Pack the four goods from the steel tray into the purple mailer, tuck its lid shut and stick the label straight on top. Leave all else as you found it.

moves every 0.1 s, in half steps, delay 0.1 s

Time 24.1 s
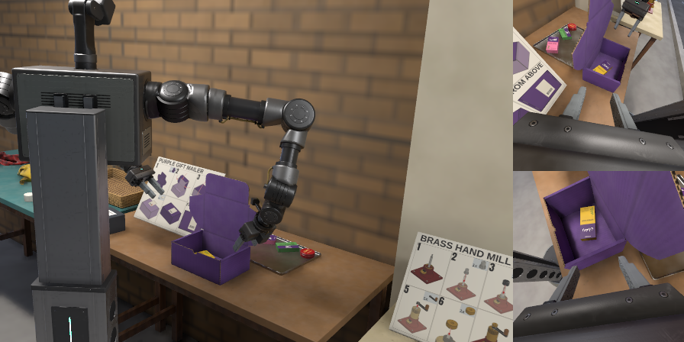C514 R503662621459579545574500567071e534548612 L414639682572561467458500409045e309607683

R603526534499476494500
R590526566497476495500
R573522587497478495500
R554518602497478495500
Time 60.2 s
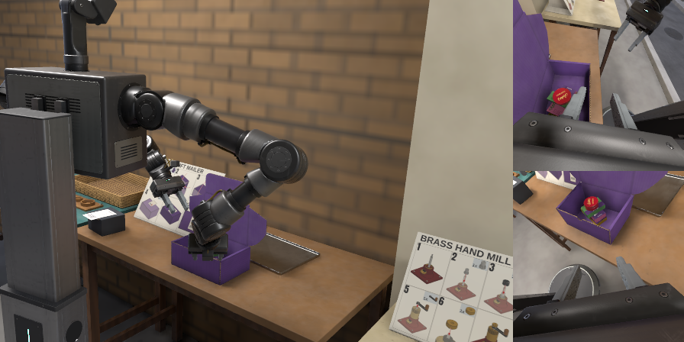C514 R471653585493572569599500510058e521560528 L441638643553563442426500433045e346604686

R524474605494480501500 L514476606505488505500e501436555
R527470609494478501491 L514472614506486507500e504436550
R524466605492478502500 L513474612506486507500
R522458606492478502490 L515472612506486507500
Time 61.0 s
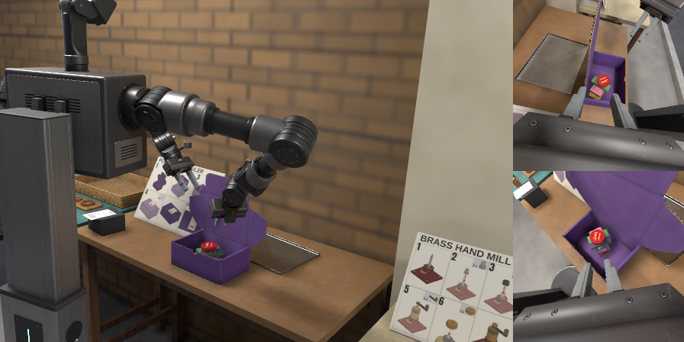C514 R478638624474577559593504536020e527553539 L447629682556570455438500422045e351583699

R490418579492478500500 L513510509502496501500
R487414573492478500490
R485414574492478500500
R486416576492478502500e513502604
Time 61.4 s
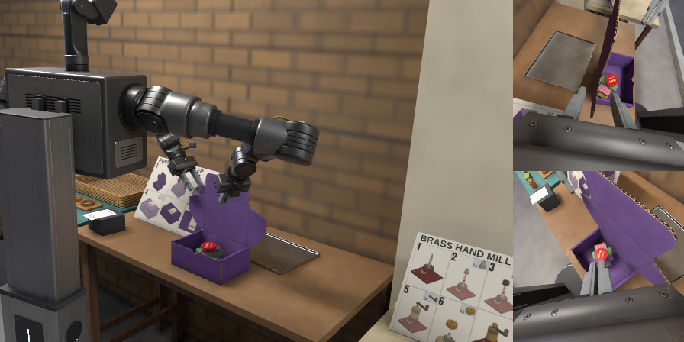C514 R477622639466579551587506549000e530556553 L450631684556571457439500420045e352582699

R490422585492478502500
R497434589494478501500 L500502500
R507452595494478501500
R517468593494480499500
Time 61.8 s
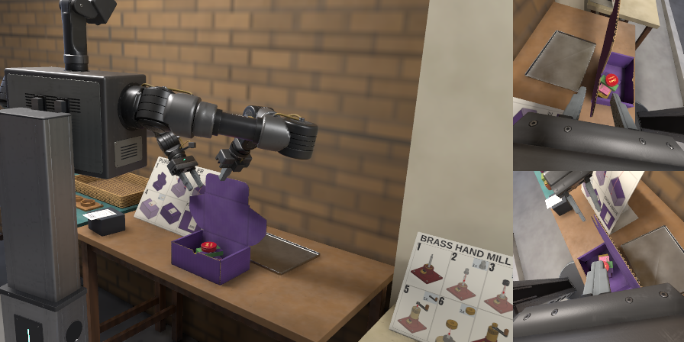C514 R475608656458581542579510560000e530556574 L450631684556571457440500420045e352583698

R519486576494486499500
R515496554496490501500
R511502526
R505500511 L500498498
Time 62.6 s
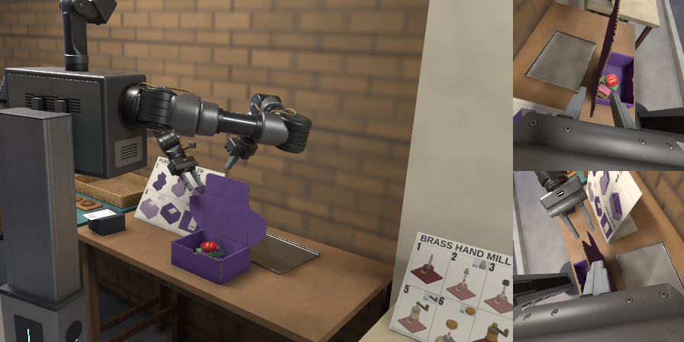C514 R479605670455582535573512567000e528556588 L450631684556571457439500420045e352583699

R497516503 L507510494
R495532503 L518520487500500498489
R493548504 L528534479
R493554506 L535542473500502500477
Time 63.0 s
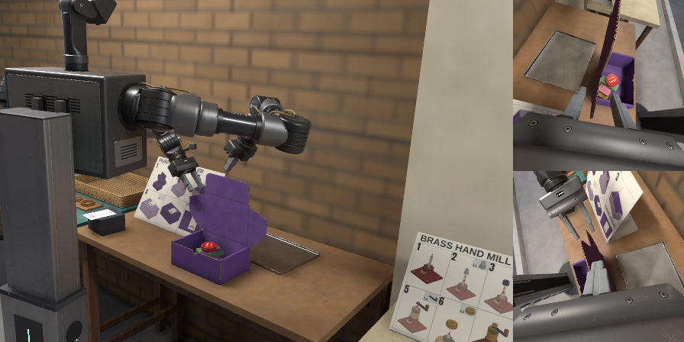C514 R478609670455582535573511567000e528558588 L452633683557570457440500420045e355584697

R492550502 L538548470
R493540498 L538546470500500500489
R495522495 L531540476
L522528482
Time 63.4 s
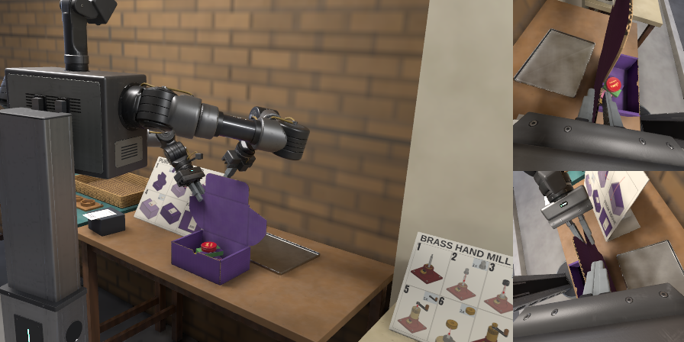C514 R477618671455582535573512567000e527562588 L459642678556570456439500421016e362586691

R498500499 L512516491
R500500500498500500500
R500500500
L500498500500500500484
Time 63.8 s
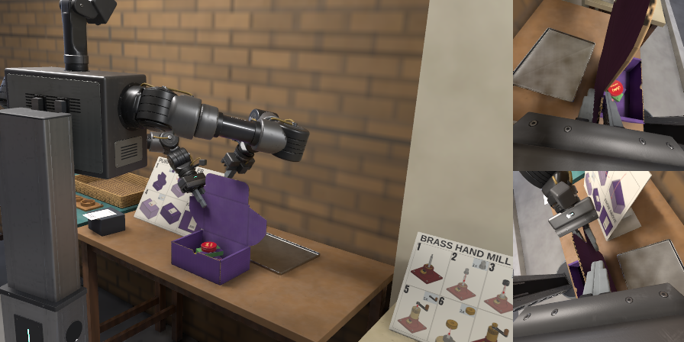C514 R477619670454582535573512567000e527562588 L461645676556570457439500421016e364587690

hold
hold
hold
R498500499
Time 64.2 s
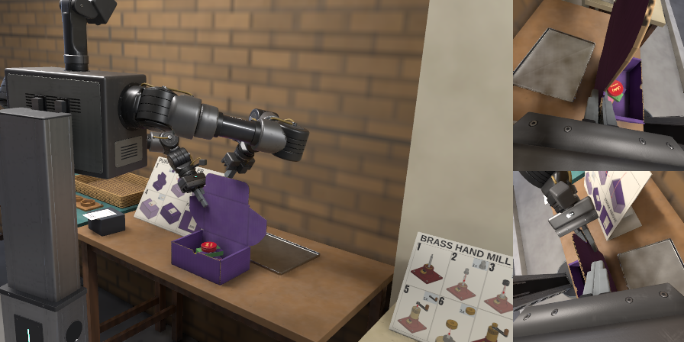C514 R477619670454582534573512567000e527562588 L461645676556570457439500421003e364586690

R489496488
R480496476
R470496462
R466502455 L498500500
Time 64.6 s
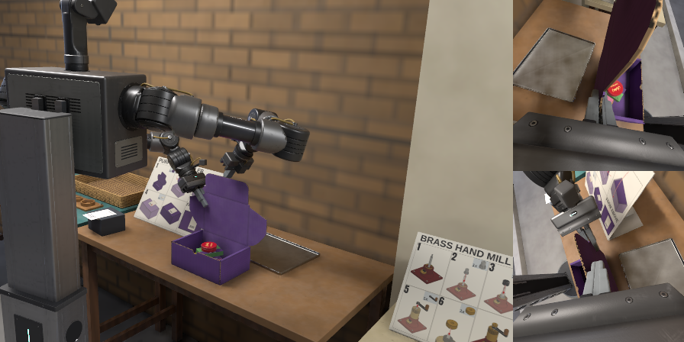C514 R475618668455582534573512567000e528562586 L461645676556570457439500421003e364587690

R464510453
R464520455
R467532459
R472542462 L499500506
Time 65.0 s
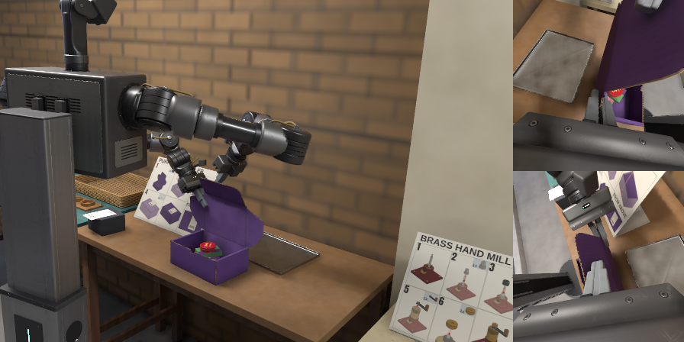C514 R469621660455582535573511567000e528565581 L461645675556570456438501422003e364587690

R478552468e498518482
R484558475
R492562485498500500500
R499562494
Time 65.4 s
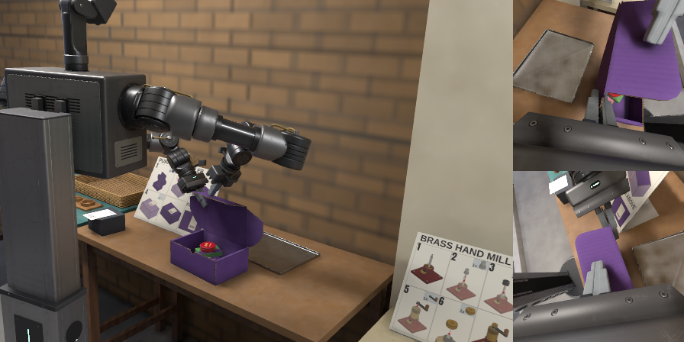C514 R465630655455582535573512567000e527569578 L461645675556570456438501422003e364587690

R503556503
R503546505
R500520502
R497490497
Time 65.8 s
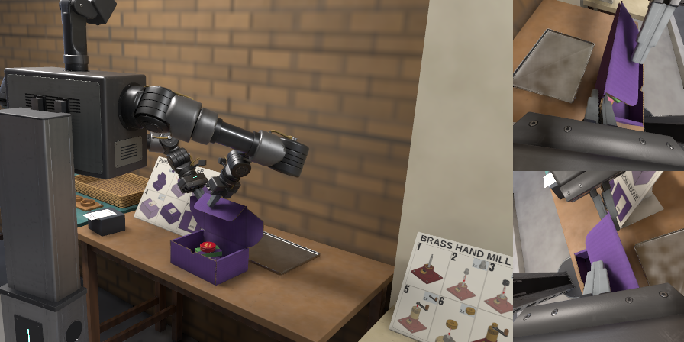C514 R465638655454582535573512567000e526572578 L461645676556570456438501421003e364586690

R497458495
R500440498
R506430509
R513432519
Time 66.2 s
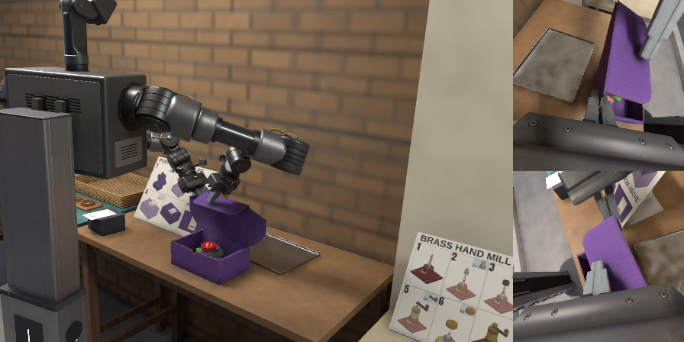C514 R465631655455582535573512567000e527568578 L461645676556570457439500421003e364587690

R516446523
R515464519
R509482510
R503492503
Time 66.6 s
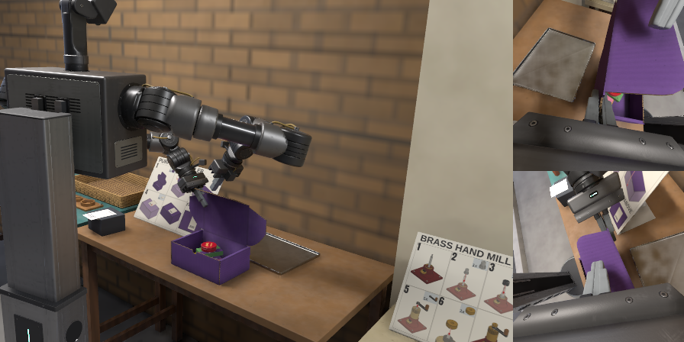C514 R468621658455582535573512567000e528564581 L461645676556570457439500421003e364587690

hold
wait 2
L500500500500500500519
hold
R500500500
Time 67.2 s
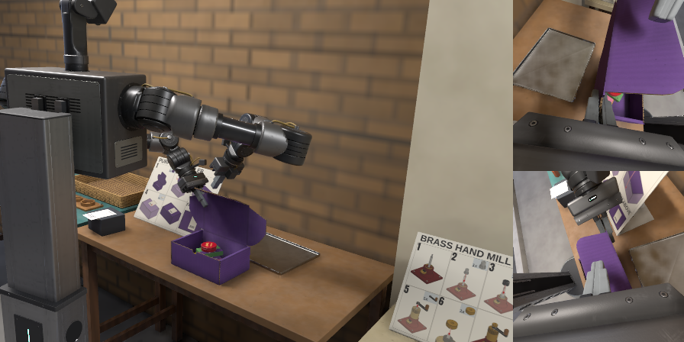C514 R468621658455582535573512567000e528564581 L461645676556570457439500421003e364587690

hold
hold
hold
R502500500498502500510 L495492503500500500506
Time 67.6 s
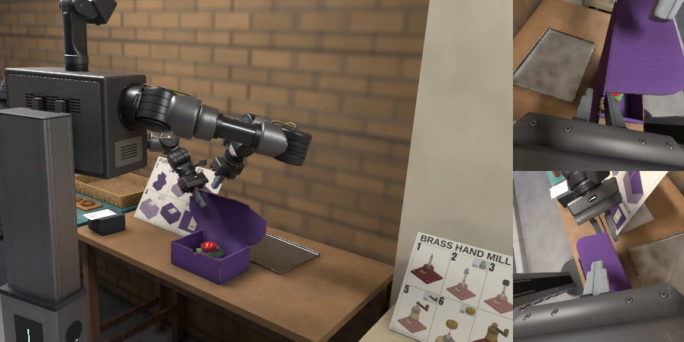C514 R468621658455582535573512567000e528564581 L461645676556570457439500421022e364587690

R510500498496508501507 L484478510
R519500495492516502516 L474464519499494504510
R529502491487524505500 L470454522494486510500
R534502489483530506524 L472454519492476516510
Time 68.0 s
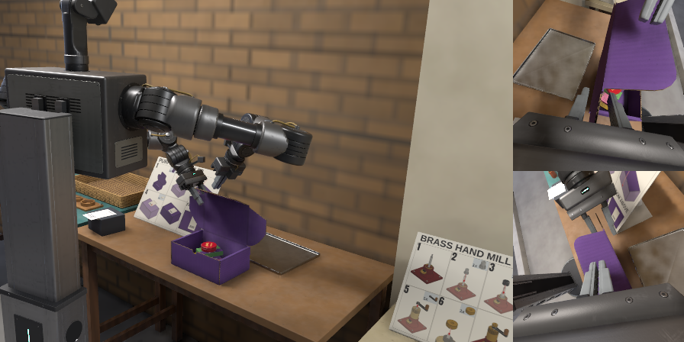C514 R470621658456583535578515561004e529563579 L458640678556571458441499419038e359585693

R540502486481534507500 L477456516491470521500
R542502488481534505514 L481460513489468523509
R542502488481534505500 L483460514489468523500
R540502488481534505512 L482464513489468523510e498466519
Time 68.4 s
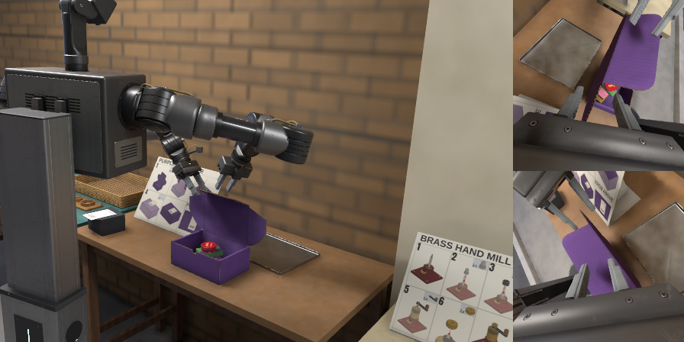C514 R478621656460585534588525540039e529561576 L453632681554576464459486410057e357583696

R540502488481534505500 L484466512489466523500e500452525
R540502488481534505511 L487472507489466523509e505452521
R542502486481534505500 L493480504487466524500e512456514
R543504483481536507515 L500490498487466524508e523454509
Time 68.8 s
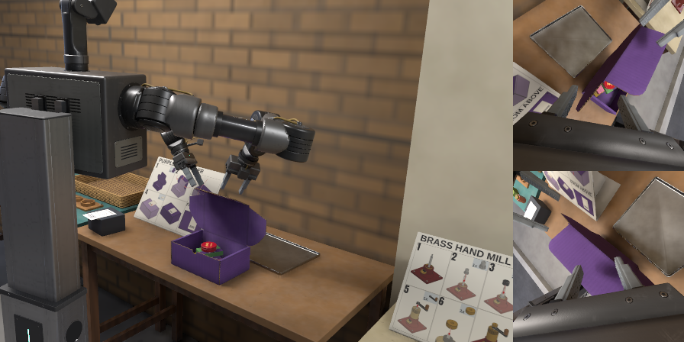C514 R486622653464588531593532516062e530559574 L451626683549581470483475405076e357575700

R549506480479536507500 L505498495490466525500e528452504
R554512470483532504519 L510504491490466525508
R564522458486524503500 L512506489489466523500e538472489
R562526452490514502511 L512508489489466523507e538472487
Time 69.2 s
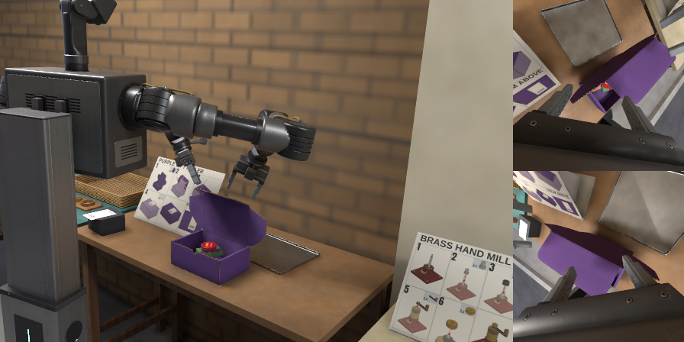C514 R495623649468591528593536491095e530558569 L452626683542587473509467406092e363567699

R550524459 L510508489489466523500e540468486
R531516474 L510506489493472520503e535476483
R513510486 L507506494493480514500e526480487
L503504497496488509500e515484492
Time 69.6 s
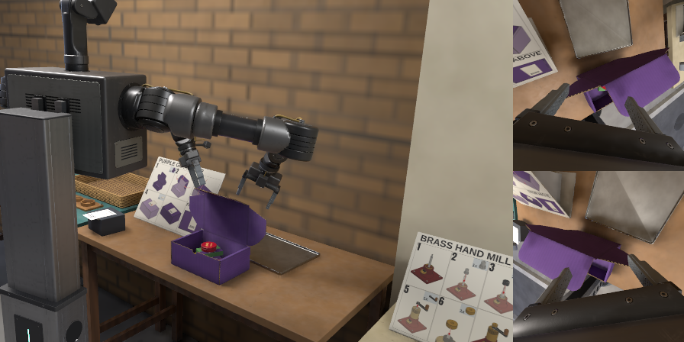C514 R504628642468591526592537486102e531557564 L454627680535590476533464413102e370563697

hold
L498500499500498502500
hold
R500498500
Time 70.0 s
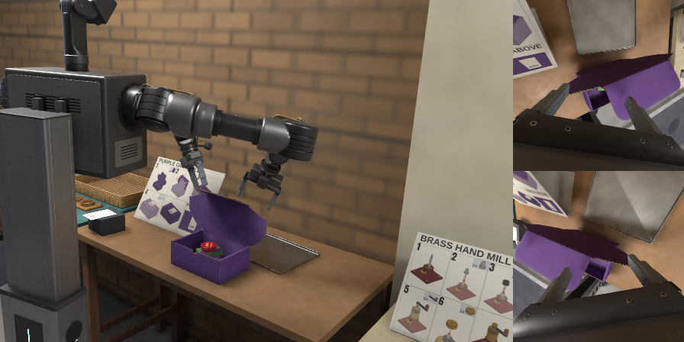C514 R504628642468591526592536486102e531557564 L454628680533591476537464415102e371561696

hold
R500500500500502500500
hold
hold
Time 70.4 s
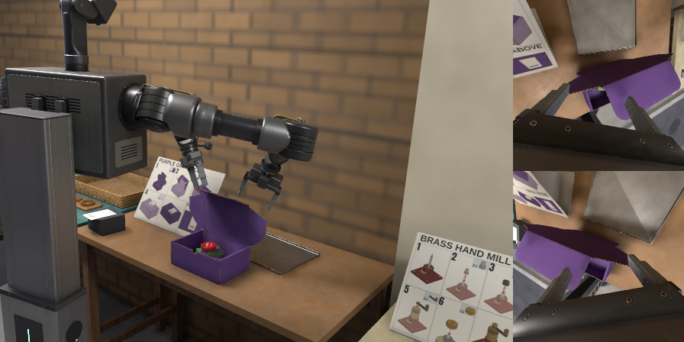C514 R504628642468591526592536486102e531557564 L454628680533591476537464414102e371561696

R490520500 L501520496
R482540502 L502542493
R484556502500502498500 L502556493498500500500
R492554502500506500495 L501554496498496500496
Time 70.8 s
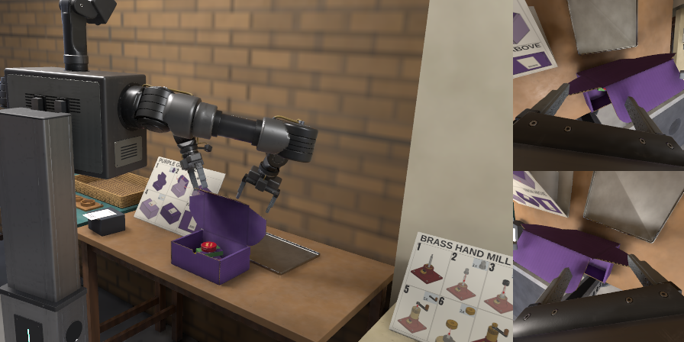C514 R502633642468591526592536485102e530560565 L455633679533591476537464414102e372565695

R495536495495516503500 L496536493495484503500
R491516488490528509491 L489518490489470507495
R490502484488536509500 L488502486486462510500
R487502482486540512494 L486502485484460510494
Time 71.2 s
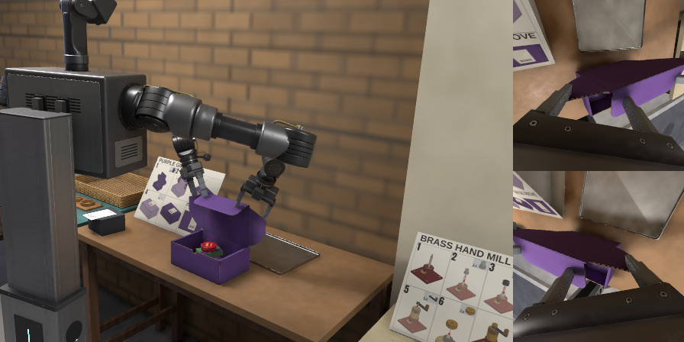C514 R501638641468591526588539473093e530561563 L454638678534591475548460422094e370570694

R486500487489540515500 L490502484483462508500
R485500489490540519493 L492502483481462505494
R484500492493538520500 L496500483478462503500
R484502492493536522493 L496500483476462502492
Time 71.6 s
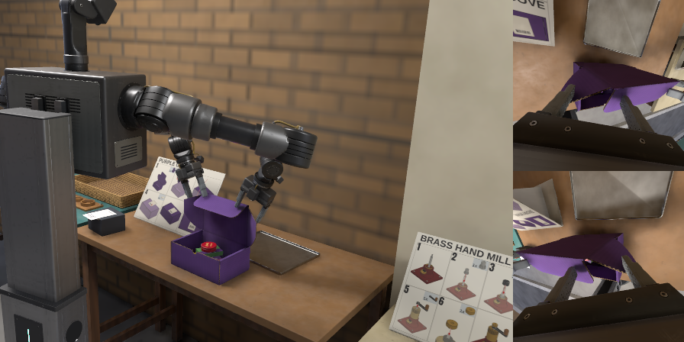C514 R498638639466589529574545449081e529561559 L452638674537589473567455441082e366575695

R483500496496534528500 L500500482473466498500
R484500500499532531494 L502502483469470493494
R483500504504528534500 L506502484468474487500
R484500504509522535496 L507502486468478485497
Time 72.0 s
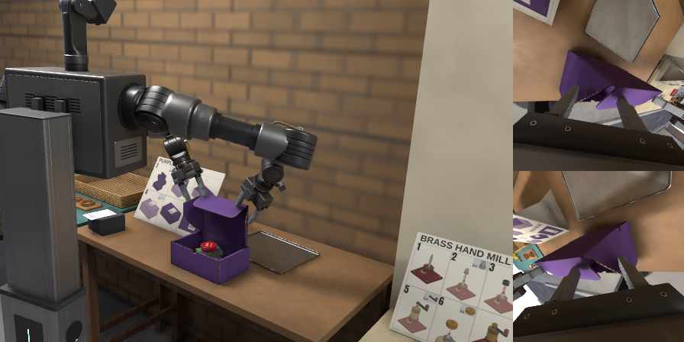C514 R495638638457583536552555435069e529561554 L452638671546583467576444465068e359583695

R487500505513516536500 L509502487468482479500
R489502507517512537503 L510502489467488475500
R492502508517510537500 L511502493467490473500
R496502509518510539512e497512495 L512502497465490476511
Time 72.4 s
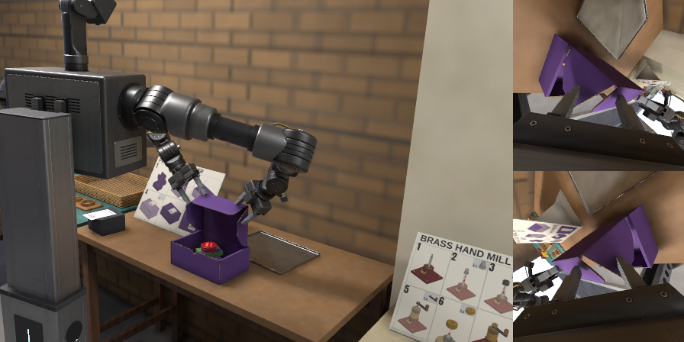C514 R492638639443567548530571436065e528562549 L453638669560567456569429486066e350593693

R499502513516510539500e496518501 L513502503465488476500
R503502512514510540516e492532502 L512506507464490478528
R507506511512510540500e489542505 L509510510462490480500
R511508510508510539500 L506512515463490484524
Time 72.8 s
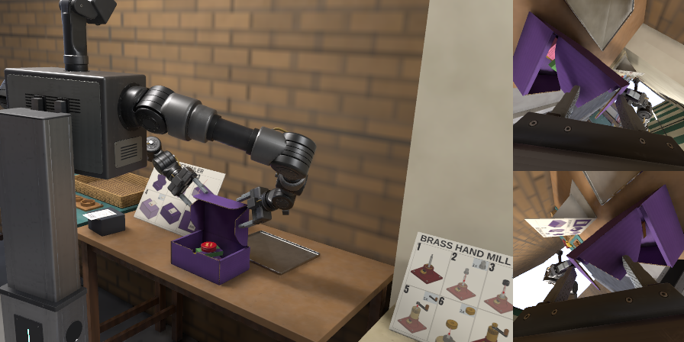C514 R492638640432546557507581442093e526567549 L456638669572545447557418508072e347601688

R511508512495512530497 L508508515469488499500
R509504512479514522491 L509502512475486516492
R507500513466514514500 L508500508480486530500
R504500509467512510490 L506500507485486531500
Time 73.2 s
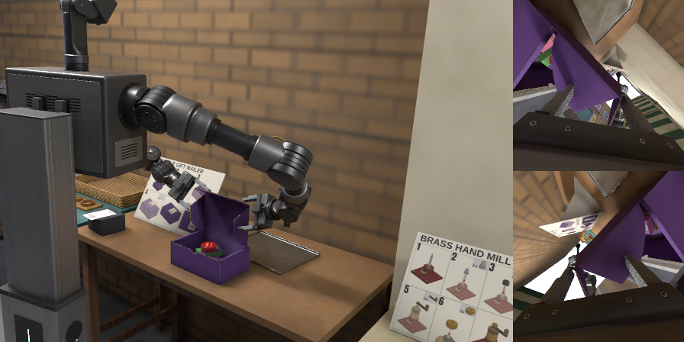C514 R495640642429537560487576437086e526570551 L457640672575536445558424529085e348601687

R493502498490504502500 L499502496494496510500
R484506485518496498500 L489506482506504482496
R475510475535488493500 L481512472514512466500
R472512472541486492500 L477512466518512463500
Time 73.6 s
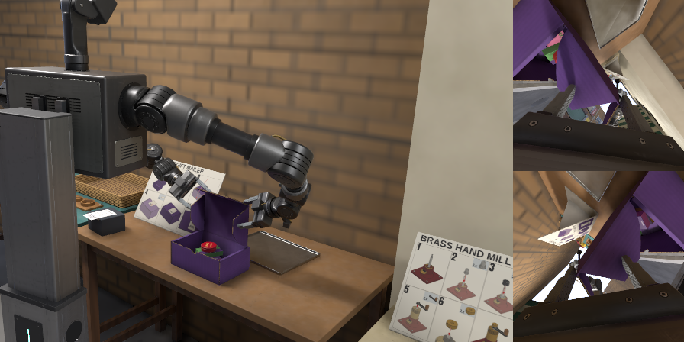C514 R494640642429537560485575435083e525571549 L456640671576537446559425531082e346604685

R470514470540486488500 L477516466520514464500
R472520470537488485497 L475520465525512467500
R472524470534490479500 L475524465528512471500
R471528466530490480500 L475528465530512472500
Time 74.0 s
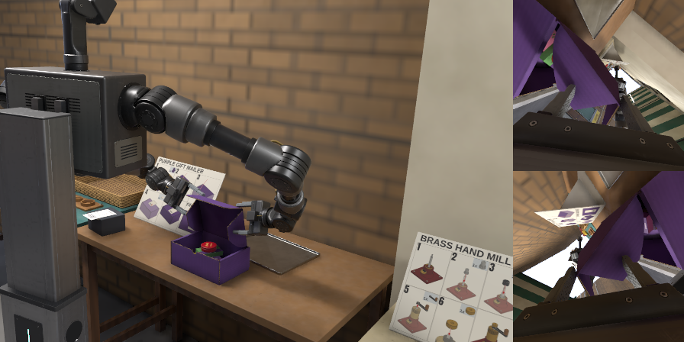C514 R488643636426527562496590457081e524574547 L452643664578527444542410515082e339609683

R471530464517494484500 L476530469533512473500
R472532462503496489500 L476532471534510477500
R474532461493500489500 L478534477535510483500
R479532464490500486500 L479532481534510489500
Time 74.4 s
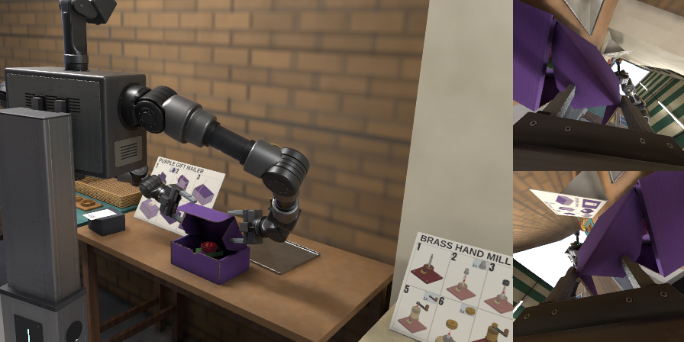C514 R483648629426528562507594466080e523574544 L447649658578526444526404492082e334612681

R486524477491500490500 L487522489525508494500
R495512489494500493500 L495512495
L500504500504502499500
hold
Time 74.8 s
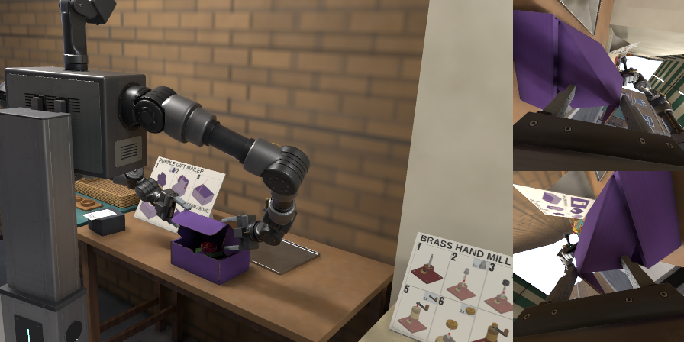C514 R481652625429535560513592462080e523572542 L445652656577531444522405477082e332612681

hold
hold
R502498500495504503500 L500504500501502498508
R503492497489508505503 L500508500502504493518
R507484494482514509500 L500512500504506491500
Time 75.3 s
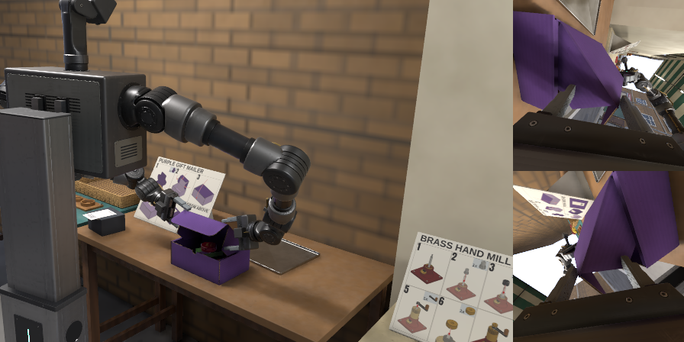C514 R481652624429536561512591460080e523571542 L445653656577531444521405476093e333612682

R508478492476520510504 L498514500504506491504
R510474489470524512500 L498514500504506491500
R506470490468524512500 L498516500502504493500
R505468495468524514500 L499516502
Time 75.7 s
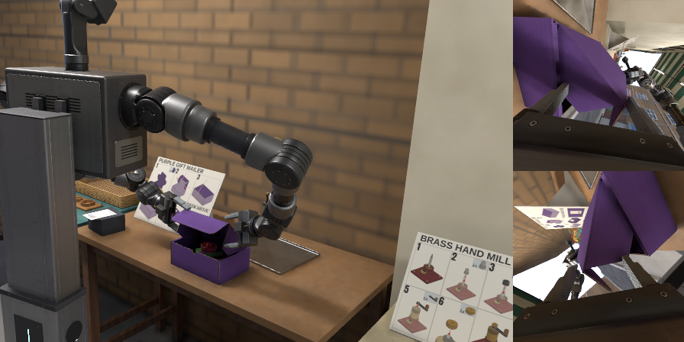C514 R483648623435542563500583444084e524564538 L445655656576527441513405473104e335611681

R504466499468526514505 L499518504
R502466500468526512500 L499516504500500502500
R500466498468524512500
R498464500468524512500
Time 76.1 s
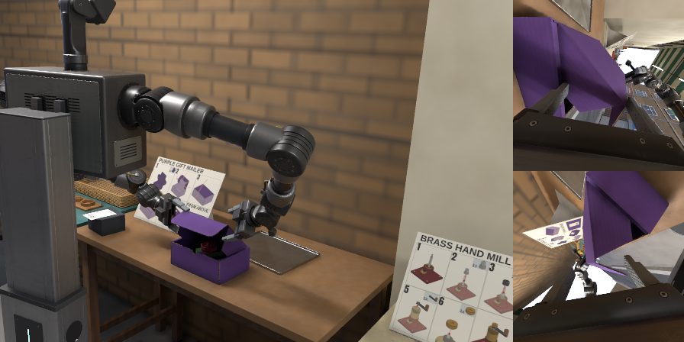C514 R483641622442550564482569429089e525555535 L444656656576526440511405472104e336611681

R497468503468524514504
R488478509468526514500
R479494515468526514500
R471506524470524512500
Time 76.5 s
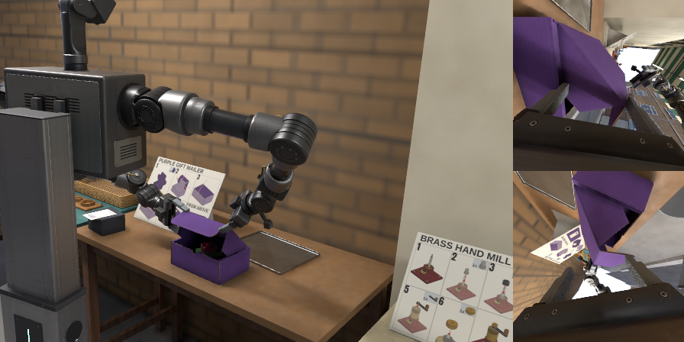C514 R481636622447559561464550421093e526551535 L444656656576526440511405472104e336611681

R467516527472520511504
R471530524479516507500
R480540517487510505493
R493548512
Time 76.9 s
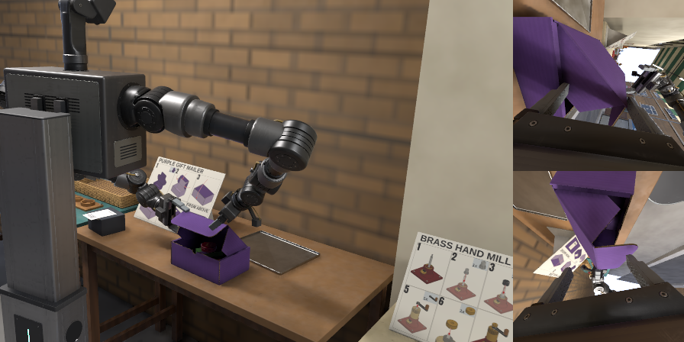C514 R475640626451566558451535420097e526558538 L444656656576526440510405472104e336611681

R503548512498500500482
R507548513503496497500
R509544512505494495483
R509544512509492494500
